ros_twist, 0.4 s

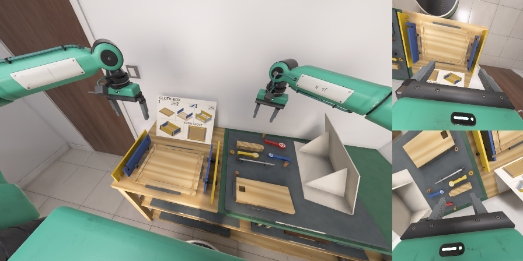R 683 -179 346, -1 0 -100, 28 96 -1, 62. L 491 358 413, 0 0 -100, 0 100 0, 110. Base. Camera 137 20 720, 71 16 -69, 22 -98 0

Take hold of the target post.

right_twist: {linear: {x: 0.078, y: -0.025, z: -0.210}, angular: {x: -0.01, y: 0.00, z: -1.06}}
right_gripper: {position: 0.062}
left_twist: {linear: {x: 0.000, y: -0.001, z: 0.000}, angular: {x: 0.00, y: 0.00, z: 0.00}}
left_gripper: {position: 0.110}
cmd_vel: {linear: {x: 0.000, y: 0.000}, angular: {z: 0.000}}
